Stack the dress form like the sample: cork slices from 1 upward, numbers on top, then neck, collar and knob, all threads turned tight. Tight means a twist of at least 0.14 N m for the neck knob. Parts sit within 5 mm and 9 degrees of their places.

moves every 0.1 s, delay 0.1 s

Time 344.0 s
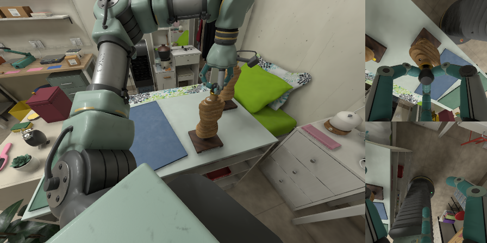C545 R640549285500600500503500400131t500388626i547527646m453527646e615505220 L529559350500600499494499400022t500520630i516489631m483491631e459510350 E543545

Li479516481m525509481
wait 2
L499499498500502500500
L499499498500504500500
L499499498500507500500
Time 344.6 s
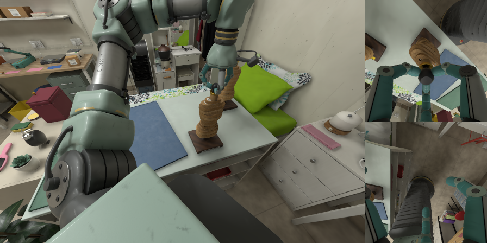C545 R640549285500600500503500400131t500388626i547527646m453527646e615505220 L529559350500600499495499400022t500520630i516489631m483491631e459510350 E543545

L499500499500508500500
hold
hold
hold
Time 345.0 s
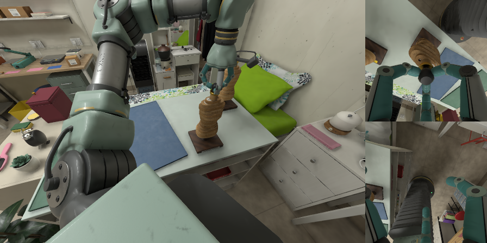C545 R640549285500600500503500400131t500388626i547527646m453527646e615505220 L529559350500600499488499401022t500520630i516489631m483491631e459510350 E543545

Lt500486491i480514484m522510484
Lt500493496i490508494m512504494
Lt500501500i499500500m501500500
Lt500502500i501500500m499499500
L499500498500501500500t500503500i502499500m499499500
Lt500503500i503499500m498498500
Lt500509501i508496500m493495500
Lt500507502i509496501m491494501
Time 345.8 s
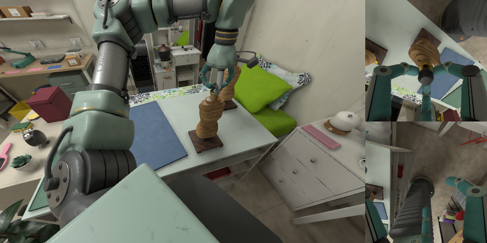C545 R640549285500600500503500400131t500388626i547527646m453527646e615505220 L529560350500600499487499401030t500524631i519487632m480489631e459510350 E543545

Li507497501m494496501
Li503499501
hold
Li500501500
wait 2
L499493499
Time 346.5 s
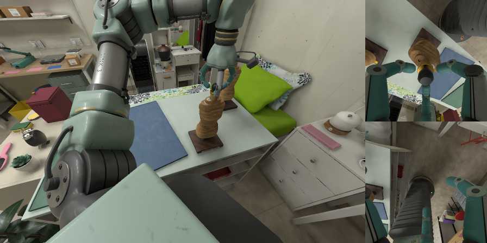C545 R640549285500600500503500400131t500388626i547527646m453527646e615505220 L529560350500600499486499401045t500530633i527485633m474485632e459510350 E543545

L499485500
L495472504
L489462511500499500500
L474462524497493503500
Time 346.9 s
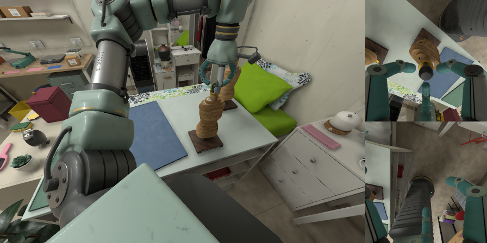C545 R640549285500600500503500400131t500388626i547527646m453527646e615505220 L529556350500600499486499401045t500530633i527485633m474485632e459508349 E543545

L460468537494486506500
L447479545493480507500
L441485547494477506500
L437489544498476505500
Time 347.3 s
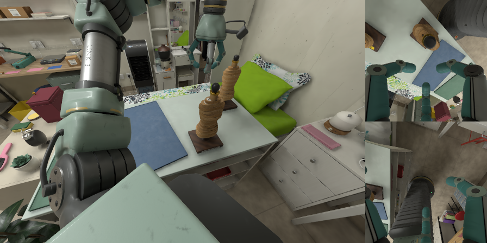C545 R640549285500600500503500400131t500388626i547527646m453527646e615505220 L517544362495600493500493400045t500530633i527485633m474485632e454502345 E543545

L435489541502476502500
L434492538507476499500
L434496537509477496500
L441503533509482496500
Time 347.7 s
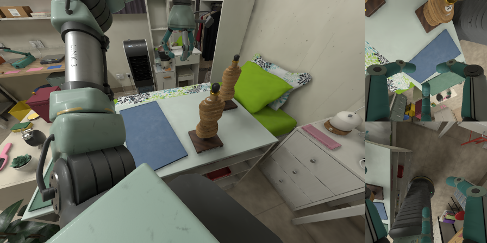C545 R640549285500600500503500400131t500388626i547527646m453527646e615505220 L495541377495600491530493405045t500530633i527485633m474485632e442502343 E543545

L450507527506489497500e470519500
L465508518504495499500e482516503
L478506511e491512504
L490502504e498506503
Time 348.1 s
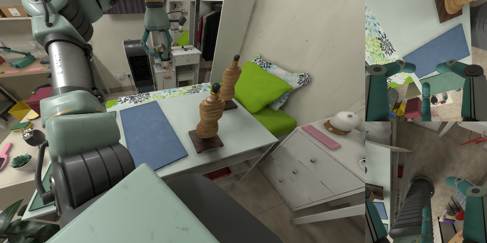C545 R640549285500600500503500400131t500388626i547527646m453527646e615505220 L476543389501600499546499411045t500530633i527485633m474485632e429508342 E543545

hold
hold
hold
hold
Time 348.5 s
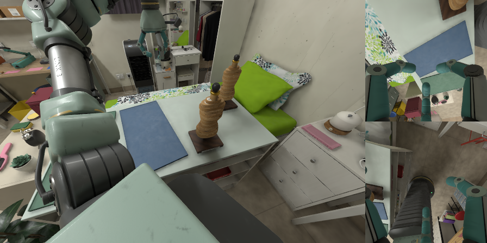C545 R640549285500600500503500400131t500388626i547527646m453527646e615505220 L474544390501600500546500411045t500530633i527485633m474485632e427510342 E543545

hold
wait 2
L501497497
hold
hold
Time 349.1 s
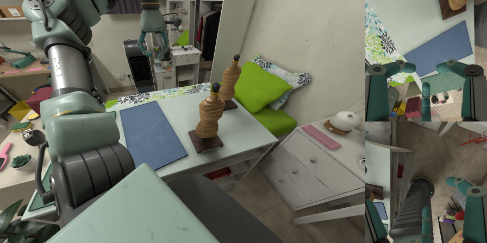C545 R640549285500600500503500400131t500388626i547527646m453527646e615505220 L474544390500600500546500411045t500530633i527485633m474485632e428510342 E543545

hold
hold
hold
hold
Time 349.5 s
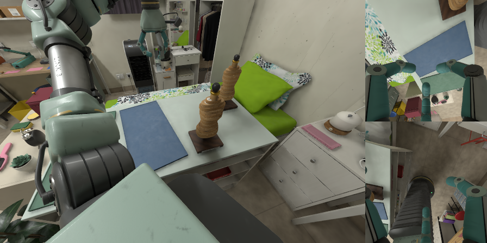C545 R640549285500600500503500400131t500388626i547527646m453527646e615505220 L474543390501600500546500411045t500530633i527485633m474485632e428510342 E543545

hold
hold
hold
hold
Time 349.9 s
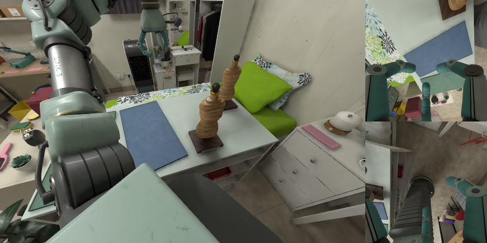C545 R640549285500600500503500400131t500388626i547527646m453527646e615505220 L474543390501600500546500411045t500530633i527485633m474485632e428510342 E543545

done
